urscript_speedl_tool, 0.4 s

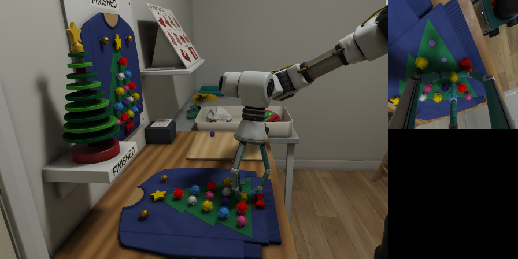R 109 421 668, -16 97 -20, 35 -13 -93, 21, tips 0 -16 198, 15 9 199, -15 10 199. Base. Camera 1281, -2 32 95, 100 6 0

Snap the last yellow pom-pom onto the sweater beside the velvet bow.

speedl(in_tool([0.002, -0.011, -0.056, -0.01, 0.00, -0.03]), a=5)
rq_move(218)
set_thumb([0.000, -0.033, 0.009])
set_index([0.042, 0.024, 0.015])
set_middle([-0.043, 0.023, 0.014])
set_base([0.000, 0.000, 0.000])
